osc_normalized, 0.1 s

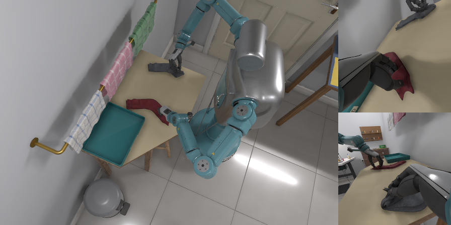R 401 -146 842, -39 68 -63, 78 60 16, 0, tips 14 38 126, 21 50 126, 4 51 126. L 436 171 819, 3 -3 -100, -75 66 -4, 31, tips 15 -26 124, 21 -73 125, 4 -71 125. Base. Camera 464 761 2213, -3 -41 -91, -99 -14 10

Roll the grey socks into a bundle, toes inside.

[0.009, -0.015, -0.026, 0.043, 0.043, -0.002, 1.00, 0.000, 0.000, 0.000, 0.000, 0.000, 0.000, 0.000, 0.000, 0.000, 0.000, 0.000, 0.000, 0.000, 0.000, 0.000, 0.36, 0.000, 0.000, 0.000, 0.000, 0.000, 0.000, 0.000, 0.000, 0.000, 0.000, 0.000, 0.000]
